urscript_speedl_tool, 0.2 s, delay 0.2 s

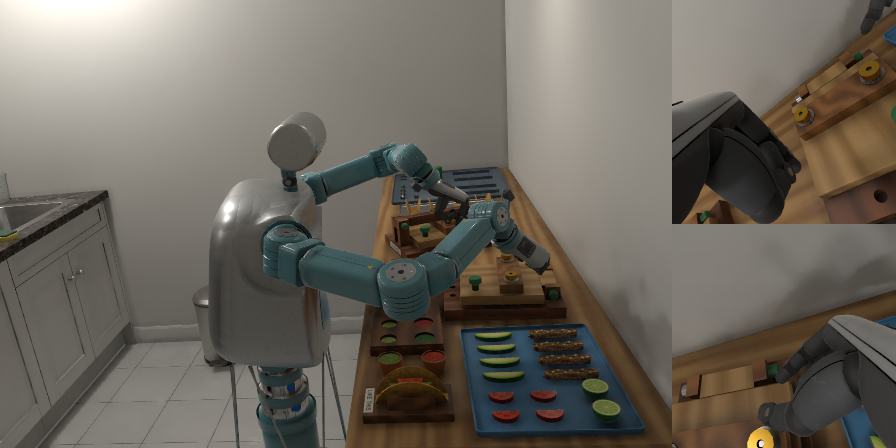R 399 585 1332, 15 63 76, 75 43 -51, 15, tips 15 26 124, 15 68 126, 6 44 75. L 260 546 1524, 0 100 0, -100 0 -2, 0, tips 21 -44 80, 18 -48 125, 6 -44 75. Base. Camera 734, -3 31 95, 99 11 0

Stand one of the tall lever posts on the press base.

speedl(in_tool([0.066, -0.046, -0.067, 0.00, 0.00, 0.00]), a=5) # right
rq_move(217) # right
set_thumb([0.000, 0.000, 0.000]) # right
set_index([0.000, 0.000, 0.000]) # right
set_middle([0.000, 0.000, 0.000]) # right
speedl(in_tool([-0.001, 0.000, -0.105, 0.02, -0.01, 0.00]), a=5) # left
rq_move(255) # left
set_thumb([0.000, 0.000, 0.000]) # left
set_index([0.000, 0.000, 0.000]) # left
set_middle([0.000, 0.000, 0.000]) # left
set_base([0.000, 0.000, 0.00])
